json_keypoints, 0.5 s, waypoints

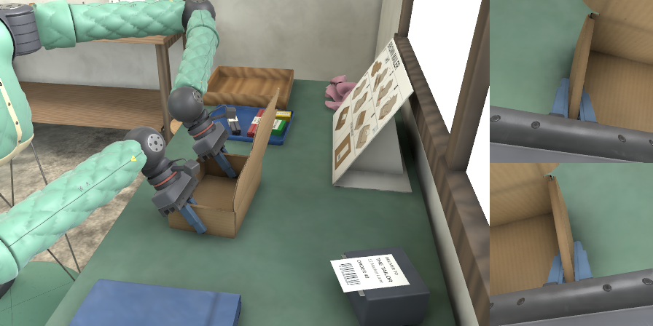R 753 -120 21, 55 -1 -84, -1 -100 0, 9. L 756 111 22, 56 0 -83, -1 -100 0, 9. Base. Camera 1054 -878 650, -22 83 -51, 97 25 -1
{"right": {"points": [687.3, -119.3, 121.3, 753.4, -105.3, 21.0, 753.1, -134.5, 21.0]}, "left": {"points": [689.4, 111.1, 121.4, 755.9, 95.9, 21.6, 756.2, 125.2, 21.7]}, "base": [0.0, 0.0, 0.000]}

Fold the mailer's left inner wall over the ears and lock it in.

{"right": {"points": [690.0, -120.6, 119.4, 755.8, -108.3, 19.0, 755.6, -134.4, 19.0]}, "left": {"points": [691.5, 111.6, 119.6, 757.8, 97.5, 19.6, 758.1, 124.6, 19.6]}, "base": [-0.2, -0.1, -0.002]}
